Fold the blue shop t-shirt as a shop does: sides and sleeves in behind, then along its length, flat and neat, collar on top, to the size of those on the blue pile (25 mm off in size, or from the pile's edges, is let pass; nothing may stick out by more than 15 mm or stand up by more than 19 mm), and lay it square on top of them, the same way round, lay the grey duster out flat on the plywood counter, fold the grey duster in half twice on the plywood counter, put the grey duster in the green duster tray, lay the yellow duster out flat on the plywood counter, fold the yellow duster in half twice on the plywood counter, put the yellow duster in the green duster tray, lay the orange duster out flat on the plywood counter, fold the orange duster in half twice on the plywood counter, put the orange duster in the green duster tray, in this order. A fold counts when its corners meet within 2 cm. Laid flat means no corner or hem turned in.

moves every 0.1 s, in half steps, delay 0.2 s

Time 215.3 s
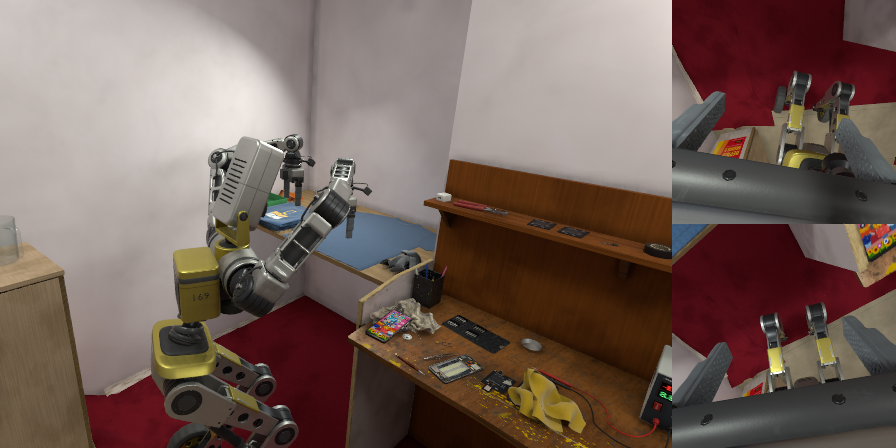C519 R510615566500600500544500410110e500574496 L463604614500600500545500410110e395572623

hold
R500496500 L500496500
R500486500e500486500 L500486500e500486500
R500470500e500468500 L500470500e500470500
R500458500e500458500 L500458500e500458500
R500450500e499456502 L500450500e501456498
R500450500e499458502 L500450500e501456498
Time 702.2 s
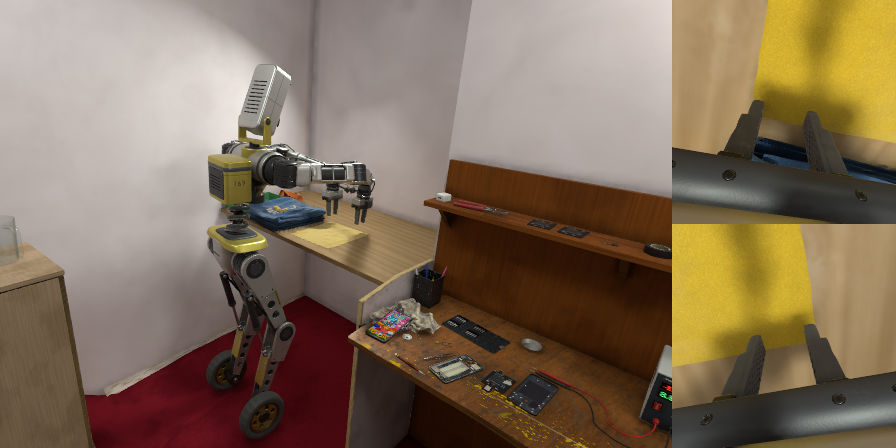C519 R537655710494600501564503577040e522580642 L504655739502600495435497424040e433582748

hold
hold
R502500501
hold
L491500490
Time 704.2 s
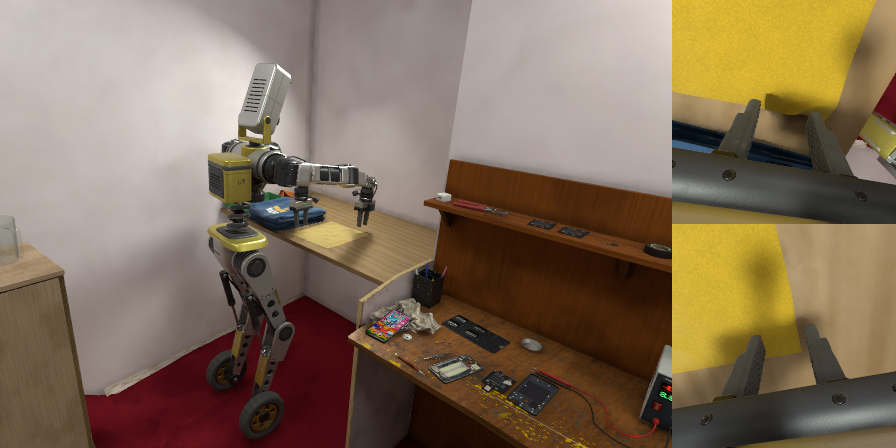C519 R540658714494600501564503577040e516584649 L465660703503600498435500424046e419580756

L495528496
L500526500
L500518500
L498510499
L500504500500500500503
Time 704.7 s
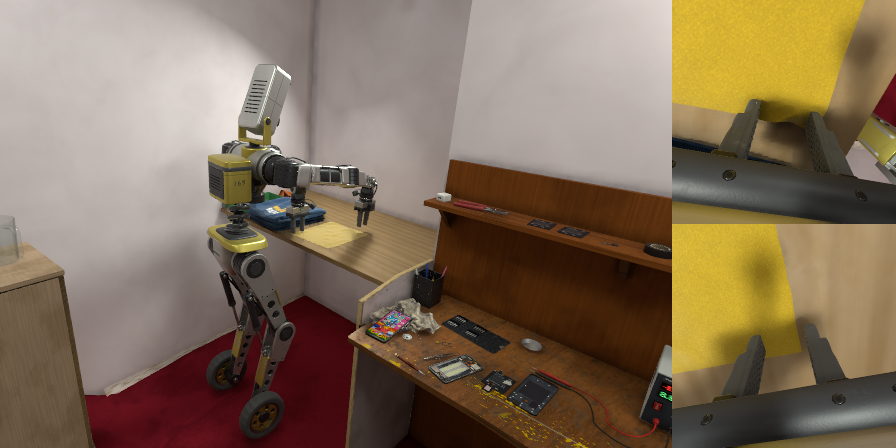C519 R540658714494600501564503577040e517585649 L462667700503600497434500424046e421584755

L500504500499500502503
L498504499
L498504499500500500500
L497504497500500500505
L495504496
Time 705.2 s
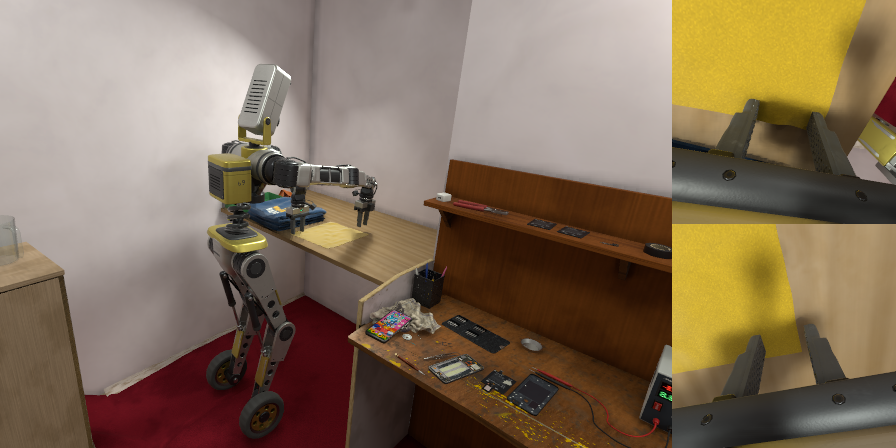C519 R540658714494600501564503577040e517585649 L462667700503600498435500424049e421584755

L495504496
hold
hold
L498488499
L498474499
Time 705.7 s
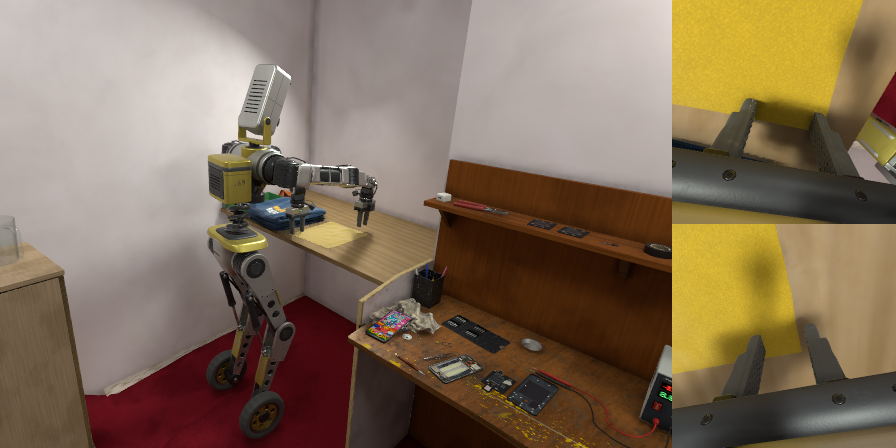C519 R540658714494600501564503577040e517585649 L462667700503600498434500424053e421585755

L503468503
L505472504500500500497
L513478511
L520484520497500501497
L534486535
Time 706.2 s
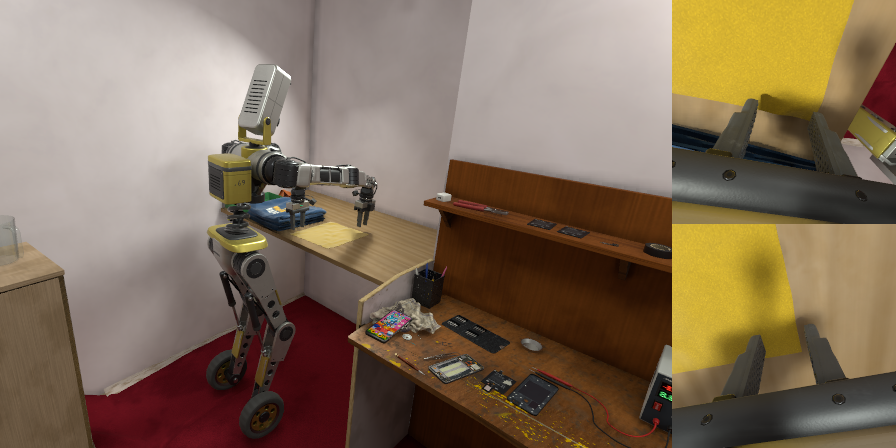C519 R540658714494600501564503577040e517585649 L463661700503600498434500424051e420581756

L547486546498500499497
L558488557498498499500
L565490563497498501496e513490494
L568494566
L570494565498500499497
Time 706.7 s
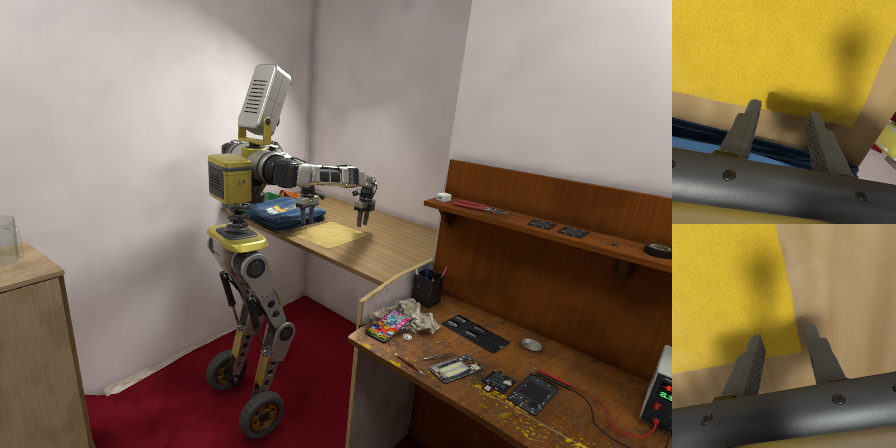C519 R540658714494600501564503577040e517585649 L476657714502600495435497424041e420578756

L565496561
L560498557
R500502500 L553502553
R501504503 L551508548
R501510503 L548514545
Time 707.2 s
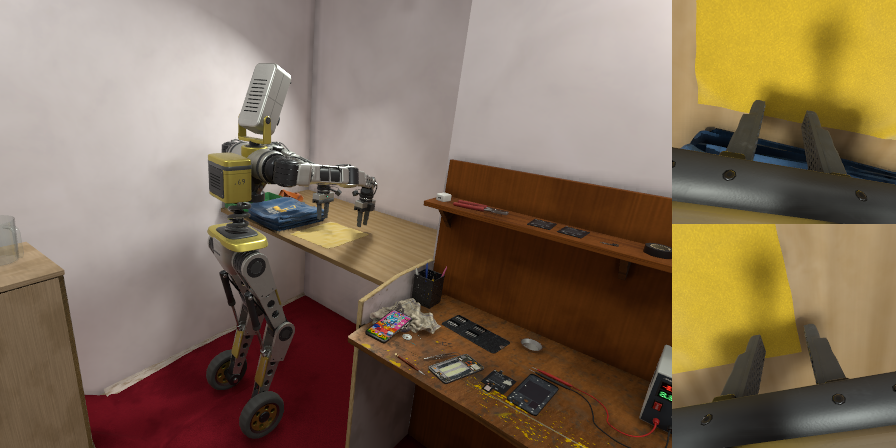C519 R540658714494600501564503577040e516585649 L493656728501600494435496424038e425580753

R499514502 L546520544
R501514504 L545524541
R501512504 L542524536
R501508503 L524516521
L508506507
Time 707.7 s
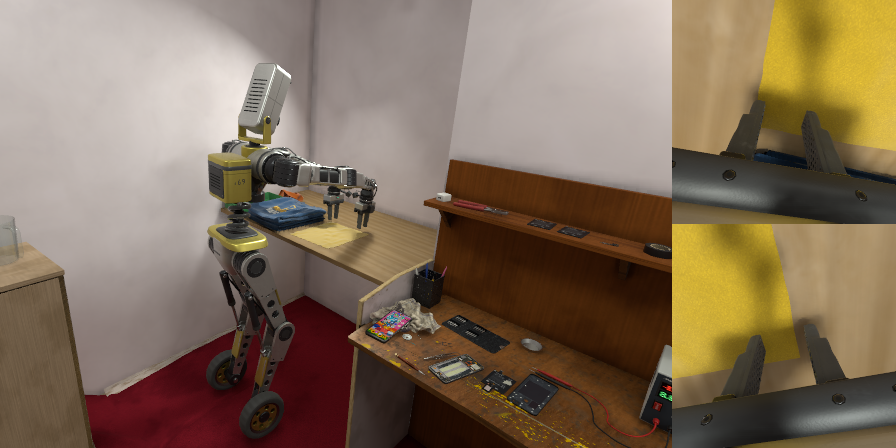C519 R540661715494600501564503577040e515587651 L505661740501600494435496424038e434585746

hold
hold
R500510500 L499510502
R500518500 L501518503e506504496
R500520500 L502520501
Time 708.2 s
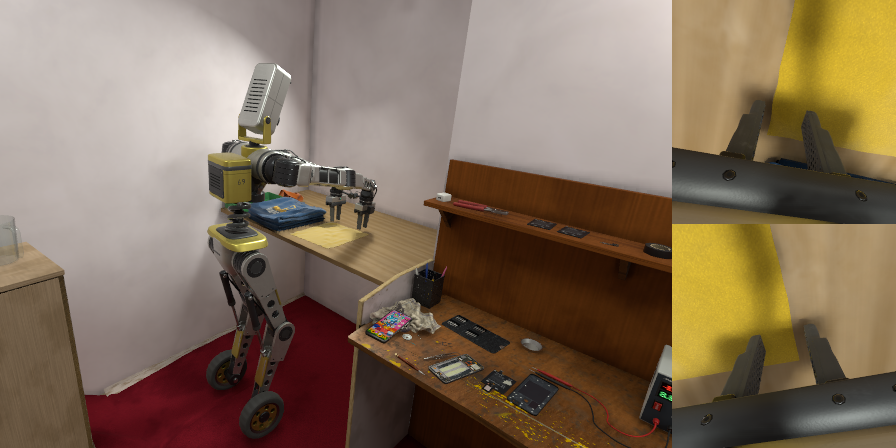C519 R540662715494600501564503577040e513588652 L507662742502600494435497424038e437587744

R502516501 L500514500
R500514500 L498512499
R498512499 L500512500
R500510500 L500510500
R502508501 L501506498
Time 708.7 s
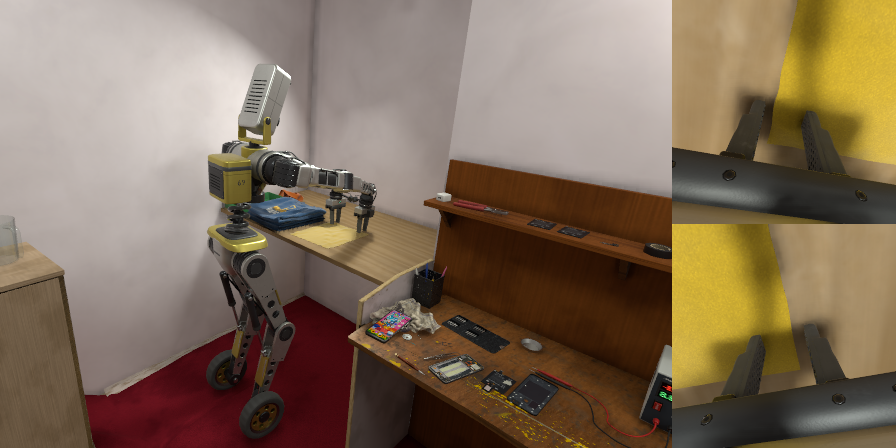C519 R540667715494600501564503577040e511591653 L507667742502600494435497424038e438589743

hold
R500504500
hold
hold
hold
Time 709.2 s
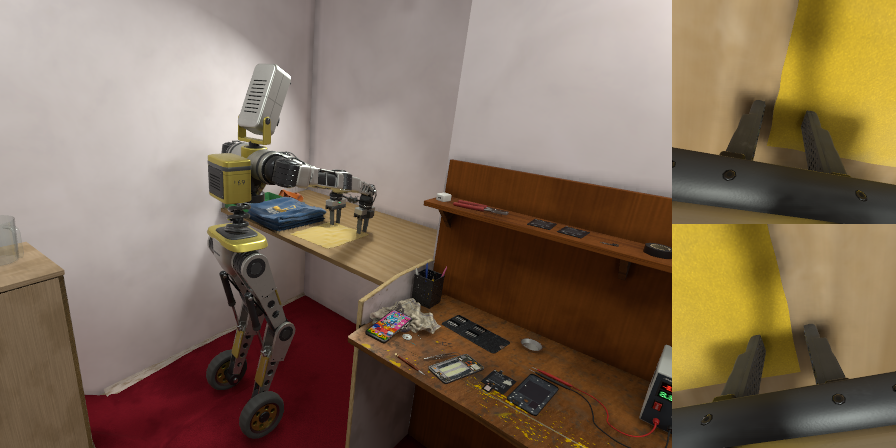C519 R540668715494600501564503577040e511592654 L508667742502600495435497424038e438589742

L500506500
R500504500500500500493 L501506498497500501494
R499504497 L499506497
R498504495499500502494 L496506494500500500492
R494504494 L494506492500500500500
R494504494500500500493 L494506492497500501494
R494504494 L494506494
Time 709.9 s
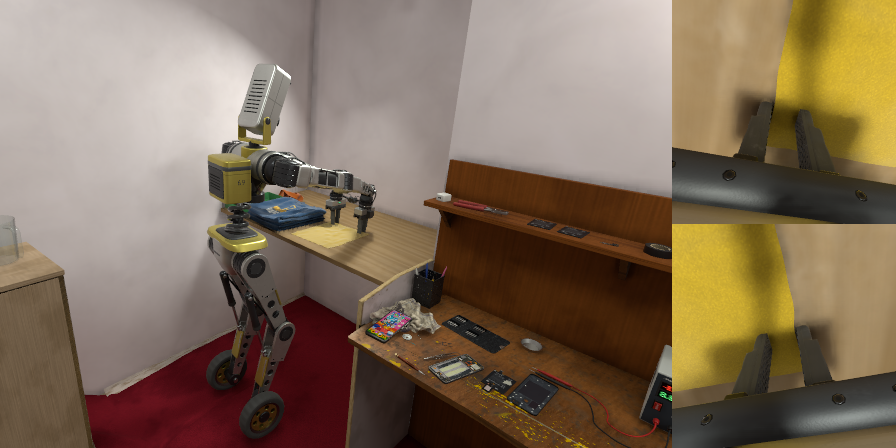C519 R540668714494600501564503577026e512591653 L507667742502600495435497424025e438589742

R496504492500502500494 L494506494500500500494
R496506492 L492506493
R496506492499500502495 L493506495500500500495
R494506492 L493506495
R496506492 L493508495
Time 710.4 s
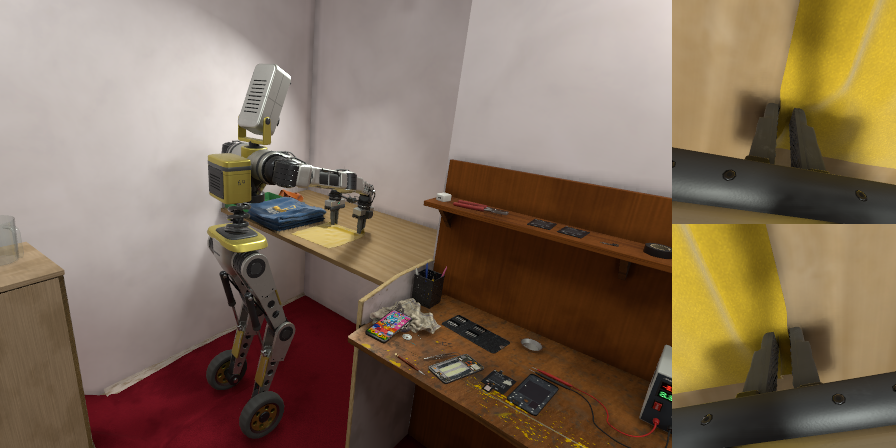C519 R538668713494600501565503576010e515590649 L506667740502600494435497424007e436589744

R498506493498500499500
R499506496498500499497
R501506496500500500506
R501506498500500500495 L496508501499500502495
hold
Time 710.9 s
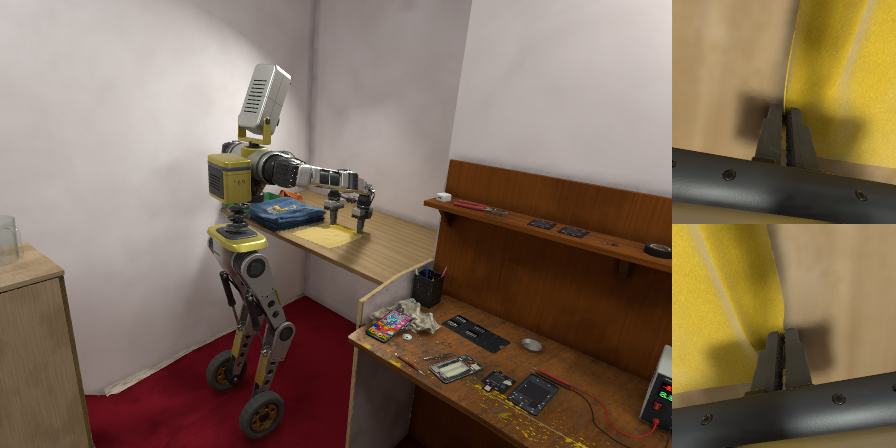C519 R538668712494600501564503576005e516590648 L505667739503600494435497424007e436589744

R501506498
L497508501
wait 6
R499494497501500498500e510484491 L496496501502500501500
R499482496 L496486501504500499500
R498474493503500497500 L494476498505500498500
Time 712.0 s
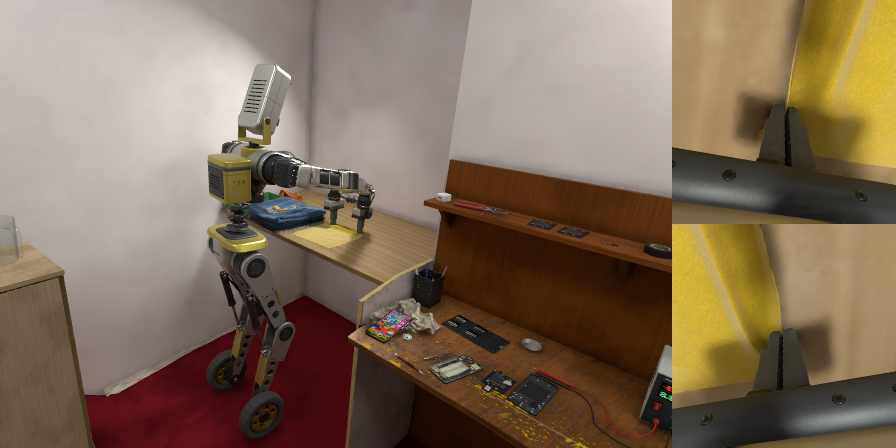C519 R538667712494600501564503576002e517590647 L505667739502600494435497424002e436589744

R494474492506500496500 L492474493506500496500
R492474487506500496500 L489474488506500496500
R487472483506500496500 L487472483506500496500e486470514
R481472476506500494500 L480472478506500496500
R478472471506500494500 L476472472506500494500
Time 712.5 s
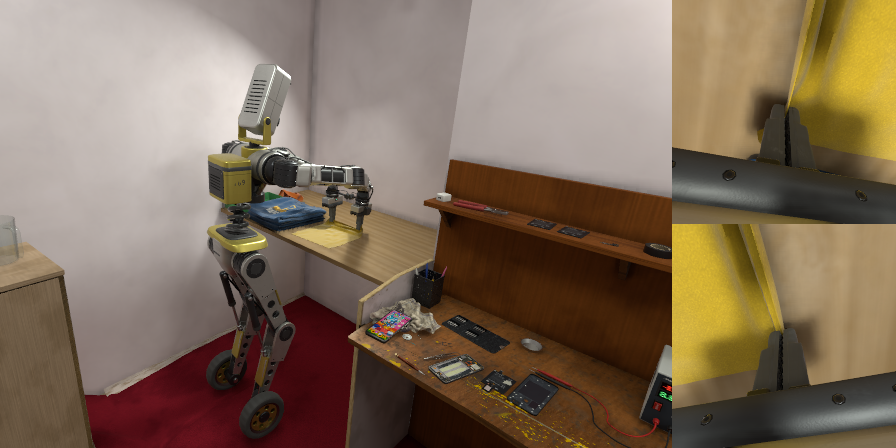C519 R536661710497600505564498577002e523583641 L504661737505600498435502424002e433584748

R472474465506500496500 L472474467506500494500
R467474461506500494500 L467476461508500496500
R461478454508500494500e517462451 L461478454508500496500
R459482449508500494500 L459480449508500494500
R454486445508500494500 L455484446506500494500e492478504
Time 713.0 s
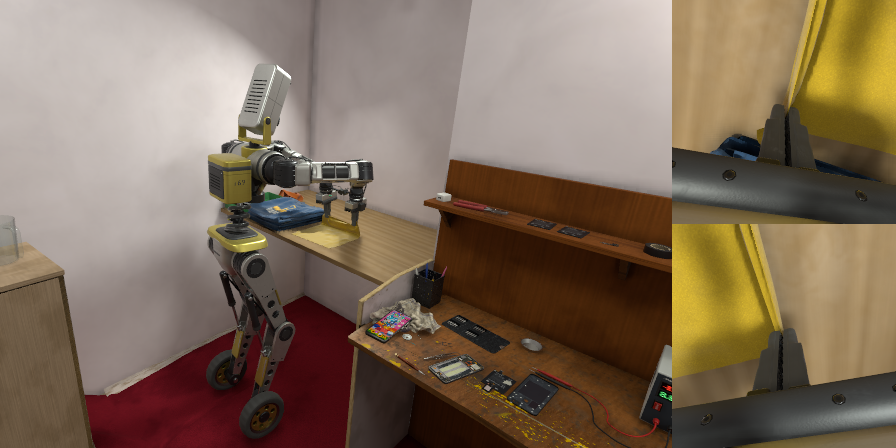C519 R529654702503599511564489576002e529574628 L497654729511599505436511424002e427577752

R452490443506500494500 L454490445506500494500
R452496443506500494500 L452496443508500494500
R452500443506500494500 L452500443508500494500
R455506446508500494500 L454506443508500494500
R457510449508500494500 L457512447508500494500
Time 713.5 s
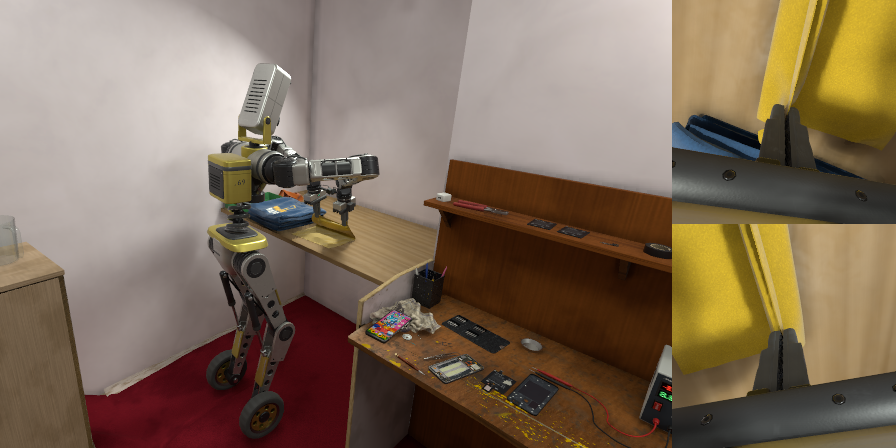C519 R517650687509598519563480575002e532567614 L484650714517598512437520425002e425572754

R460516452506500494500e502508477 L462516452508500494500e526508488
R465518460506500494500 L467516461506500494500
R480512478504500495500 L479510476
R494504492
R500500500500500500500
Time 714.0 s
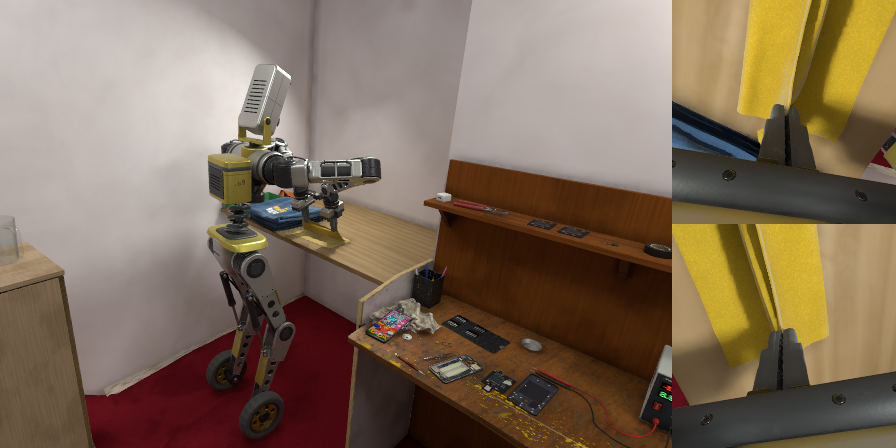C519 R505653674515595526562470573002e533569606 L473653701523595519439530427002e430574751

R500500500
hold
hold
hold
R493514489503500497500 L491512488505500498500
R486526480506500494500 L484524479508500494500
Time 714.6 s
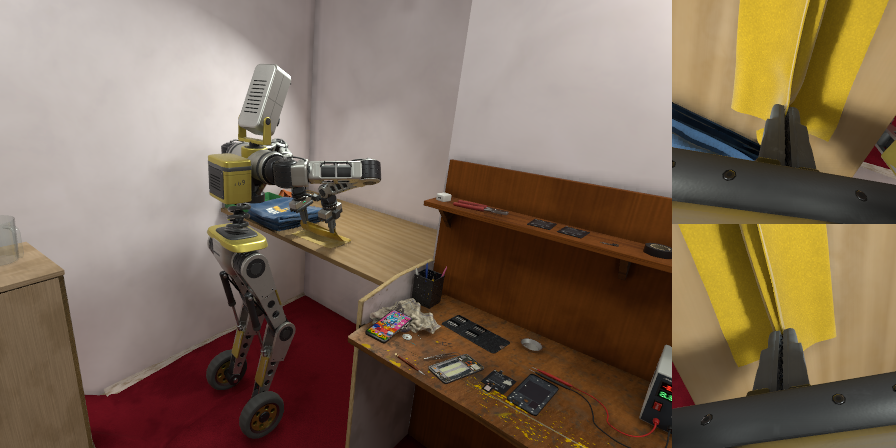C519 R504654673515595527562470573002e533570605 L472654700523595519439530427002e430575750

R484528479508500494500 L482528479509500493500
R486524485508500494500 L484526484506500494500
R491522488506500496500 L489524488506500496500
R494520492504500495500 L493520491505500498500
R496518494504500495500 L496518494503500497500
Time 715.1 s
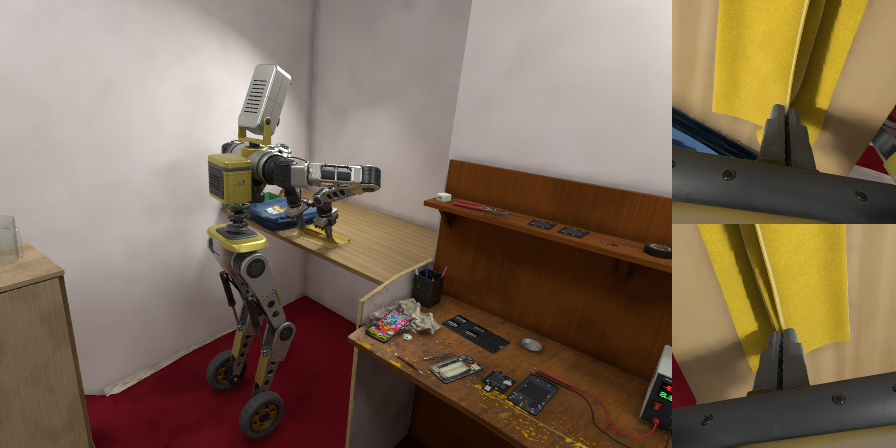C519 R501660669520593532560463571002e533576603 L468660696528593525440537429002e435580747

R495516496503500497500 L496516499503500497500
R499510497 L498510499
hold
hold
hold
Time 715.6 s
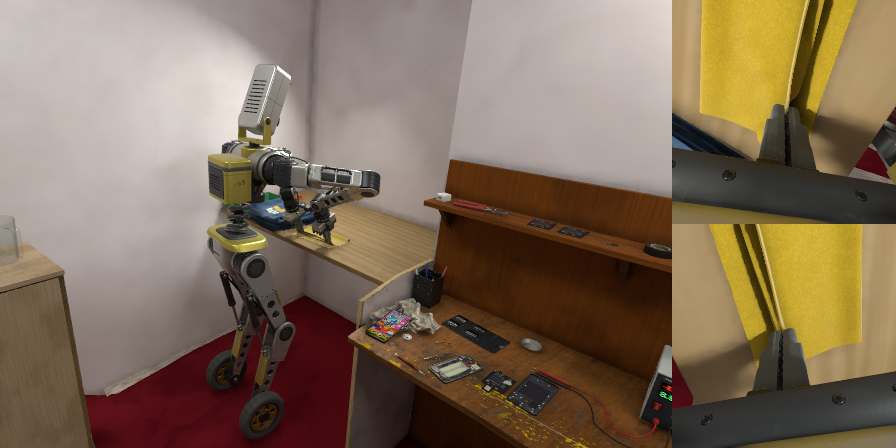C519 R500664667522591534559460570002e533580603 L467664695530591527441540430002e437585744

R497500497497500503510 L497500497497500503510
R496500494494500506518 L494502494492500506518
R494500494491500507500 L494502494491500507500
R492500493491500507510 L494500494491500507510
R494502494491500507500 L494500494491500507500
R494502494491500507500 L494500492491500507500
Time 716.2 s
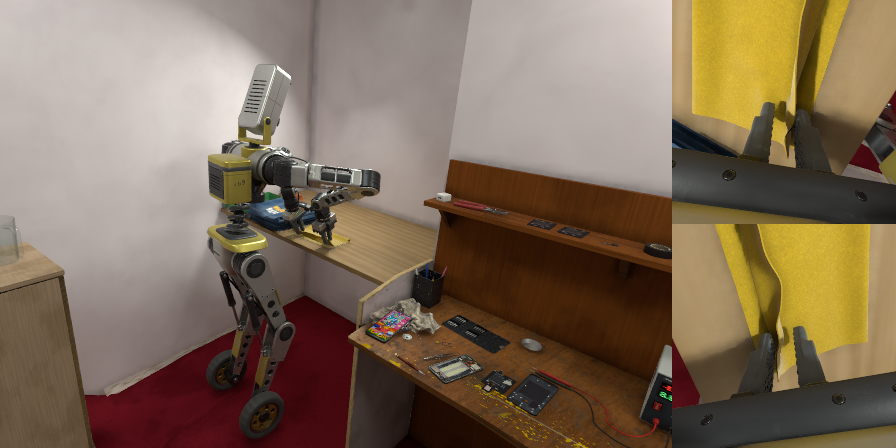C519 R499664666518593530560465571020e533579603 L466664693526594523440535428020e436585745

R495500496494500504500 L498500495494500504500
R499500497497500501500
hold
hold
R500502500497500503500e499492508 L498504499497500503500
